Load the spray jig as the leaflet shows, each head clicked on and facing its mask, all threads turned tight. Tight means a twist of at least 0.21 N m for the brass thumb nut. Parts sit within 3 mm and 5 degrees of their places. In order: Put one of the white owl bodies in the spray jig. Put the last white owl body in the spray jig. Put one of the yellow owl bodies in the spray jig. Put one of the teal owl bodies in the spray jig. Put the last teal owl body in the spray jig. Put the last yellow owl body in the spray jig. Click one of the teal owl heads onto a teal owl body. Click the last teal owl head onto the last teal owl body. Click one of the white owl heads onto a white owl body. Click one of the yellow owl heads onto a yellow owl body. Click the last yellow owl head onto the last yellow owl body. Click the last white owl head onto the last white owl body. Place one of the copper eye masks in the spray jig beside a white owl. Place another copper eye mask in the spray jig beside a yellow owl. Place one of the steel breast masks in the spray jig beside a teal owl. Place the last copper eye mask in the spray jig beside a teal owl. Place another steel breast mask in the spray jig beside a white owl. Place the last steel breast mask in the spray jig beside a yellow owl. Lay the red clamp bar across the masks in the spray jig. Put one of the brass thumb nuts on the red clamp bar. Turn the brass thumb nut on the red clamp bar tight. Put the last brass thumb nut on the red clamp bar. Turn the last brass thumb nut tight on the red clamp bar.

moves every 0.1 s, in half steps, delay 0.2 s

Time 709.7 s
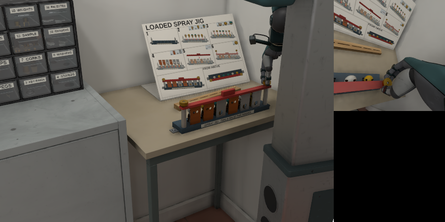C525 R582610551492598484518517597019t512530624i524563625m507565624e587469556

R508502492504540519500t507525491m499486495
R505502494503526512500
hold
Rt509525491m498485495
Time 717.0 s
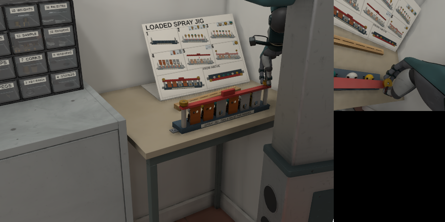C525 R582610551494599484514516598017t508530624i524561625m506564624e587469556

R510502493504546521500
R509502491504542519500
R506502492503526512500t516527490
R503502493499512506500
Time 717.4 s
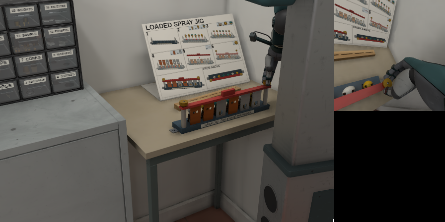C525 R583610551477597493540516590017t507531623i524561625m506564624e590472556

Rt518527490i497487495
hold
R501502494497502501500t519527489
hold
R500500500500500500500t520528489i497486495
hold
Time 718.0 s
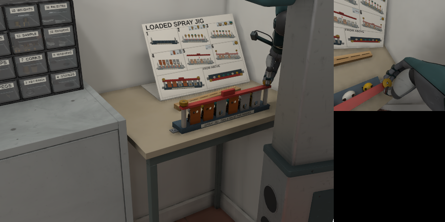C525 R583610551474597495544516588017t507531623i524561625m506564624e590472556

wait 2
Rt517524491i497488495m500488496
Rt508510498i499495499m500495499
Rt500499500i500501500m500501500
Rt500497500i500503500m499503500
Rt501496500i500505500m499505500
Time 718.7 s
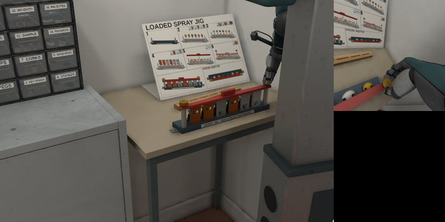C525 R583610551475597495543516589018t507530624i525561626m506564625e590472556

Rt505491500i500510499m500509500
Rt507492501i499509500m501509501
Rt506496501i499505500m501502501
hold
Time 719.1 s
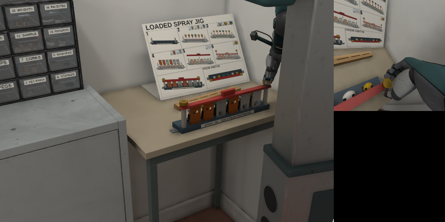C525 R583610551474597495544516589032t509524624i525569625m506572625e590472556

Rt502501500m500497500
hold
hold
Rt501500500
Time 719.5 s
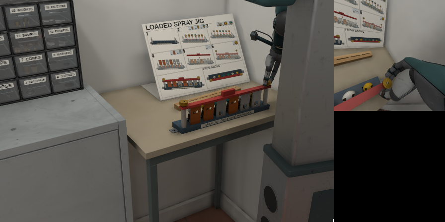C525 R583610551474597495544516588035t515522624i524572625m506572625e590472556

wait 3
R497500501498468484500
R496500500500434465500
R491498500503412453500
R489500500502408451500
R487502499504412451500
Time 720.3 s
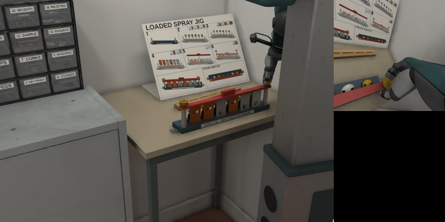C525 R583610551493599490518511598035t515522624i524572625m506572625e587471556

R490502498508424458500
R493500497505454474500
R497500497502482490500
hold
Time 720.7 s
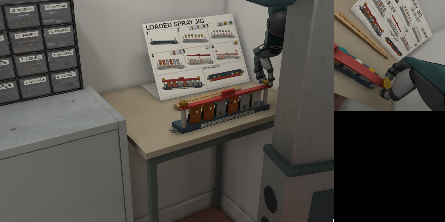C525 R582610551529596500464511593035t515522624i524572625m506572625e582473556

hold
Rt500505500i500495500m500495500
hold
Ri500495500m500495500
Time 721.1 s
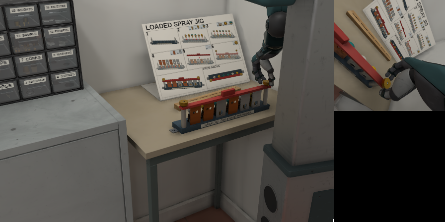C525 R582610551530595502461511591035t515522624i524572625m506572625e581473556

Rt500504500i500495500m500495500
Rt500504500i500495500m500495500
Rt500499500i500495500m500495500
Rt500504499i500498499m500498499
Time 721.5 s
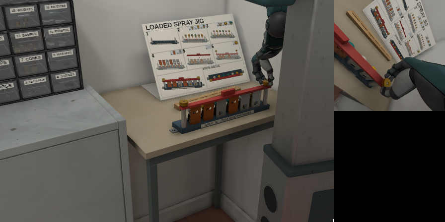C525 R582610551530595502461511591023t515527624i524565625m506565626e581473556

Rt501515496i499494498m500494497
Rt502526492i498490496m499490495
R500500500t503527490i498488496m499488494
Rt502526490i498487495m499487494
Ri498487496
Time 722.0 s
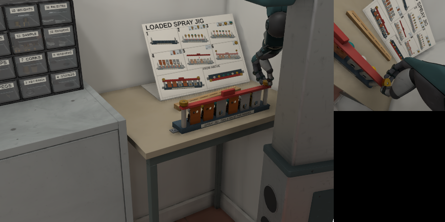C525 R582610550530595501461511591019t516530624i524563625m506563625e581473556

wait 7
R503500499
R503498497500502500500
R503498497497514507500
R505498498495530517500
R507498499493538521500
R507498499494542524500
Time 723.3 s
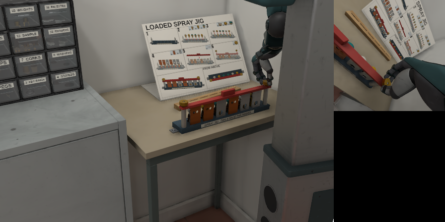C525 R582610550527596499467510594018t515530624i524563625m506564625e582473556

R507498499496542524500
R507500499497544523500
R510500498498544523500m499484494
R511500496501544522500
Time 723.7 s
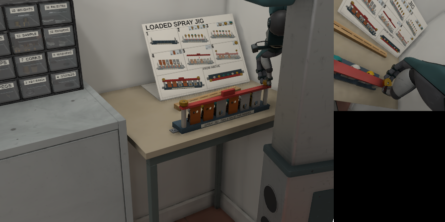C525 R582610551509599491493510599018t511530623i524562625m506565625e585471556

R509500495503544523500t508525491
R509500495503542523500
R507500494504540521500
R508500492504538519500t512524491
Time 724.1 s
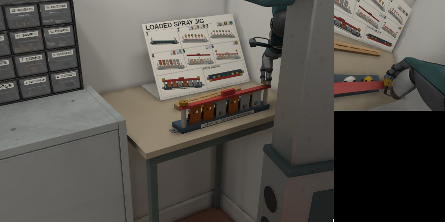C525 R582610551490599492521510597017t509531623i524561625m505565625e588473556

R507500494503524512500
hold
R505502494499504502500t515524491i497488495
hold
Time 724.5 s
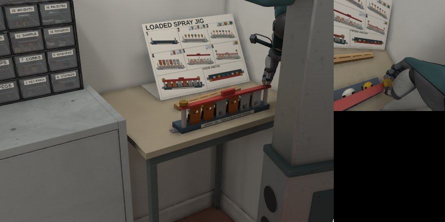C525 R582610551478598499539510592017t508531623i525561625m506565625e590475556

hold
R500500500500500500500t516525491
hold
hold
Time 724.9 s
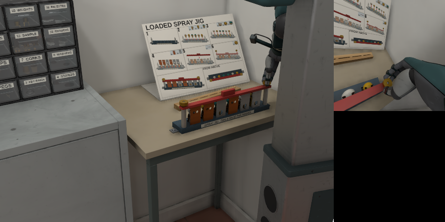C525 R582610551478598499539509592017t508531623i525561625m505565625e589475556

Rt517525490
Rt511516496i498493498m500490497
R503500499t502503500i500499500m500498500
Rt499498500i500502500m500502500
Rt500497500i500504500m500504500
Rt501492500i500509500m500507500
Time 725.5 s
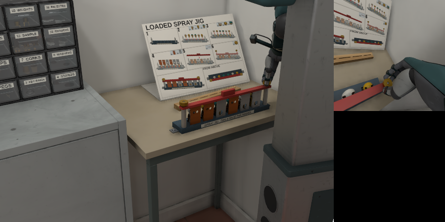C525 R582610551478598499538509592019t509529624i525561625m505566625e589475556

Rt505492500i500510500m500508500
Rt505495501i499508500m501503500
Ri499503500
Ri499500500m501498500
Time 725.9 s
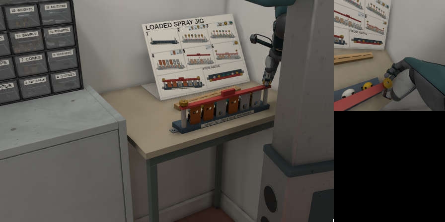C525 R582610551478598499539510592035t511522624i525571625m505573625e590475556

Rt501501500
hold
Rt501500500
Rt501500500
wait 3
R498482499t500490500i500510500m500510500
R494466499497498501500t500481500i500519500m500519500
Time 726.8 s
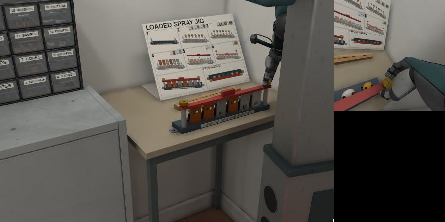C525 R582610551478598499539510592035t515522624i524572625m507572625e590475556

R478460505490486498500
R457466509482474496500
R426478518471458491500
R403490521463444490500
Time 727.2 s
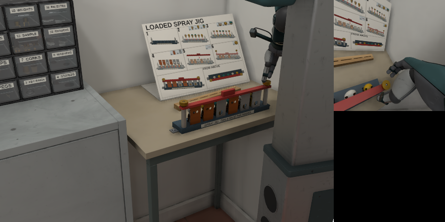C525 R580604551479598493533513593069t515505624i524589625m507589625e585464555

R391504524460438487500
R386514524458438486500
R387520522460440487500
R394520521463444486500
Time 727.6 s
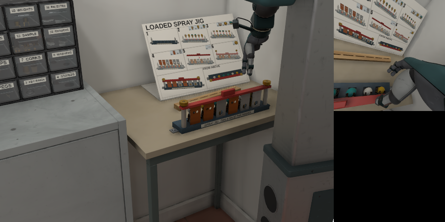C525 R561603554496593464498536593073t515503624i524591625m507591625e564456551

R417516515472458490500
R443510510482472492500
R472506505491486496500
hold
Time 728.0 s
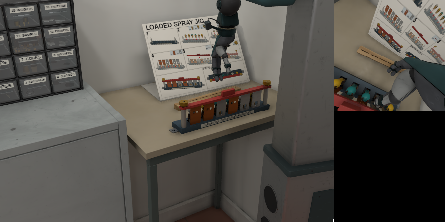C525 R544606557518582446474557578073t515503624i524591625m507591625e552459549

R500500500
R500500500500500500500
R500500500
hold
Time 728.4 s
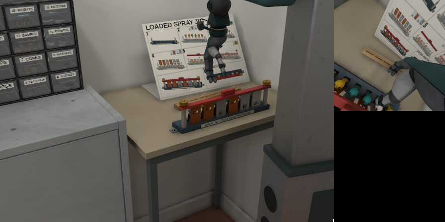C525 R541606557523580444470561574073t515503624i524591625m507591625e549461548

hold
hold
hold
hold
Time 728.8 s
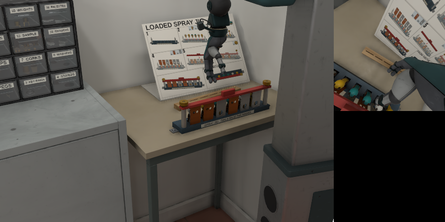C525 R541607557523579444470561574073t515503624i524591625m507591625e549461548

hold
hold
hold
hold
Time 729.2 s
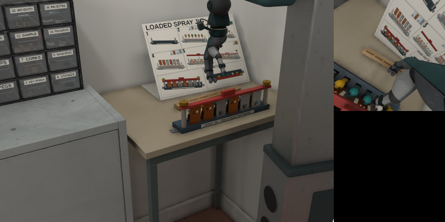C525 R541607557523579444470561574073t515503624i524591625m507591625e549461548

done
